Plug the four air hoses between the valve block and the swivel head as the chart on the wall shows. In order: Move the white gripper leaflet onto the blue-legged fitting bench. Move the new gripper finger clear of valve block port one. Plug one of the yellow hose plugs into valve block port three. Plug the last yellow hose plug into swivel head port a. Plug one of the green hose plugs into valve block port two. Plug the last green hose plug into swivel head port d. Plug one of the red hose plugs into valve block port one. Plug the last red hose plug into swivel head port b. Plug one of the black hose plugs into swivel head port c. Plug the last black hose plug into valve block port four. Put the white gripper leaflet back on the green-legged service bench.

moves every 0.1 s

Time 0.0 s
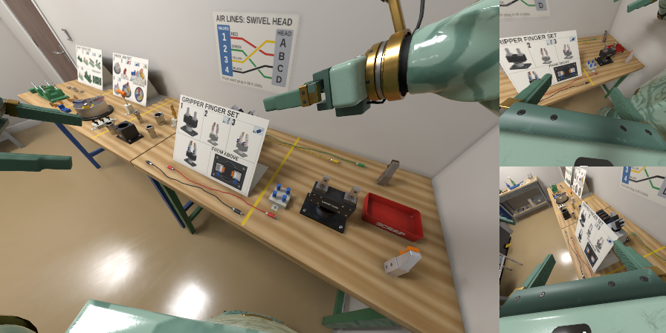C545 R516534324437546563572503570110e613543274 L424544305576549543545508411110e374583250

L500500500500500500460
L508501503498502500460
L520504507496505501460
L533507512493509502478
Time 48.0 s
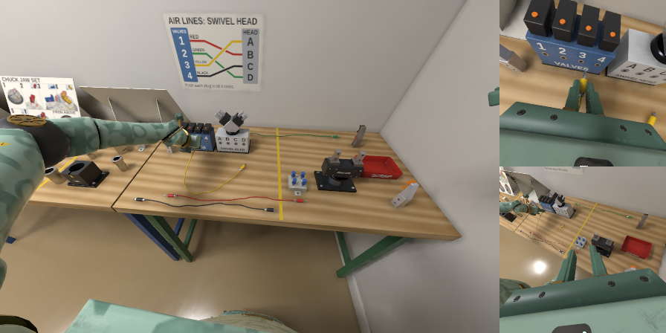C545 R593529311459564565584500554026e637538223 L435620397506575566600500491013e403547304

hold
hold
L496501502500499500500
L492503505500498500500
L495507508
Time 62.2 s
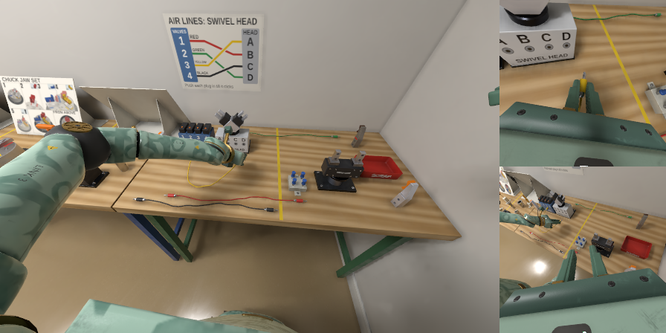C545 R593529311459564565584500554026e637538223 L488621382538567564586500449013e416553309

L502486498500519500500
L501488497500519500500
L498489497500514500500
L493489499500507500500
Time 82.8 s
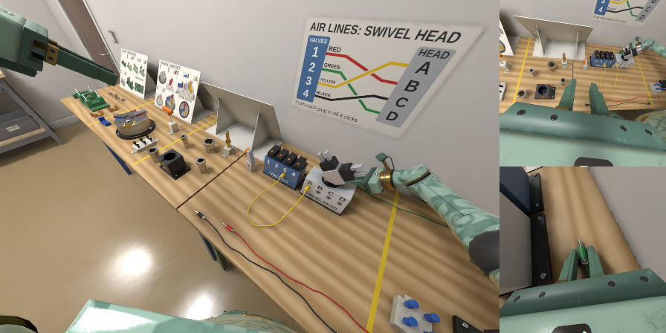C545 R601639360447567552570500571019e608578267 L432529333557564551567500426026e365533257

hold
R500501499500500500481
hold
hold
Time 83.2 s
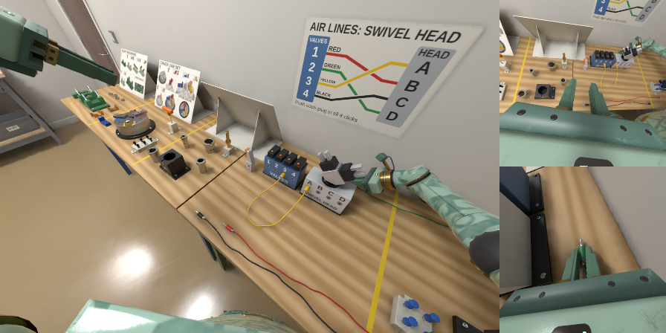C545 R601639360447567552570500571012e608578267 L432529333557564551567500426026e364533257

hold
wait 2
R500489500
R500476499
R501463498
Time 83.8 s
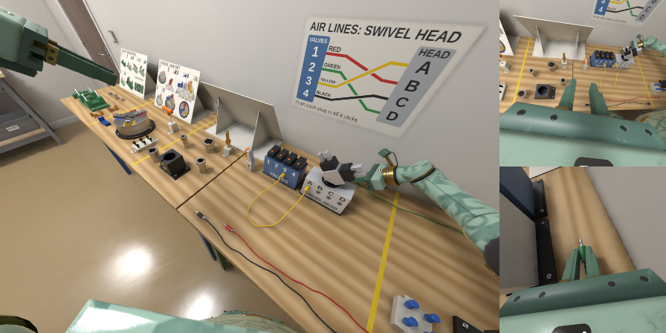C545 R601633360448567552570500571012e611576265 L432529333557564551567500426026e364533257

R503457495
R507452489500505501500
R511452483500511501500
R513452477500514501500
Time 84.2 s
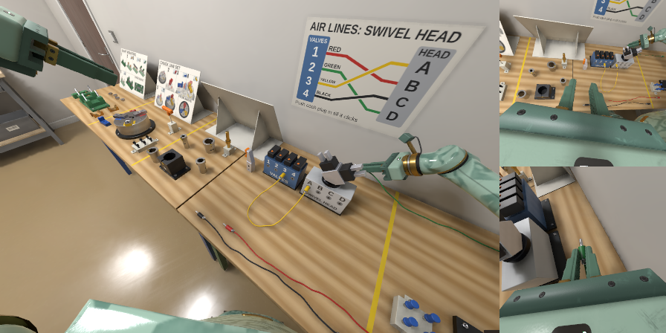C545 R605613355453567557578500563012e623569254 L432529333557564551567500426026e364533257

R515452474500515501500
R516453474500515500500
R516454474500515500500
R516453474500515501500
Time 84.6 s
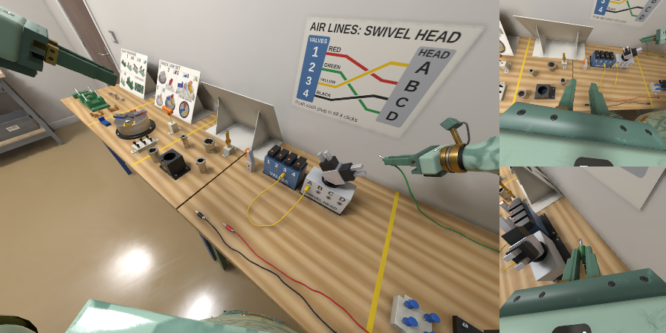C545 R611595345466567566589500546012e633558237 L432529333557564551567500426026e364533257

R516453474500515501500
R514453474500516500500
R508455475500517500500
R491461479500516500500
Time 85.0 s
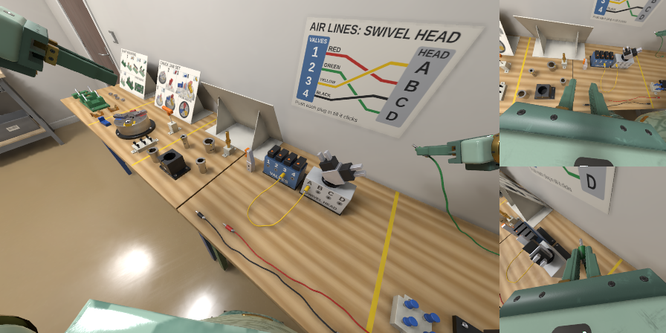C545 R616573333484567573598500521012e637547223 L432529333557564551567500426026e364533257

R472470485500514500500
R458481492500511500500
R450489498500509500500
R447493500500509500500
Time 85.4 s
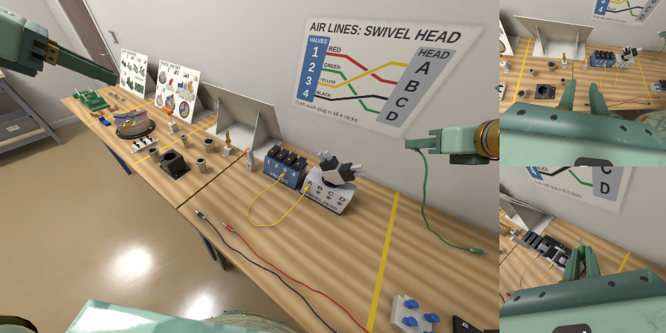C545 R597566330496567574600500505012e636547227 L432529333557564551567500426026e364533257

R446494500500509500500
R446495499500508500500
R446495499500508500500
R447494499500508500500e475489557
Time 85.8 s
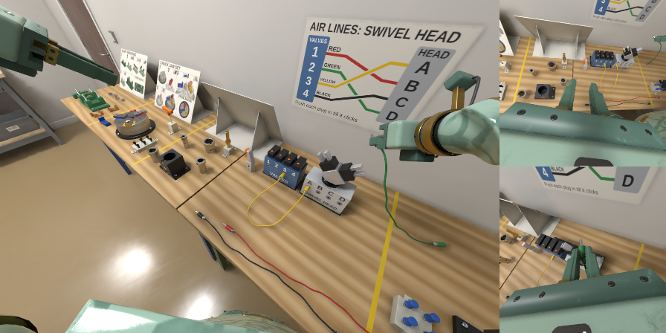C545 R577564329504567575600500494012e630551249 L432529333557564551567500426026e364533257

R448494499499508500500e475466552
R448495498499507500500e468448548
R450495498500507500500e463447543
R468496498500505500500e472466527
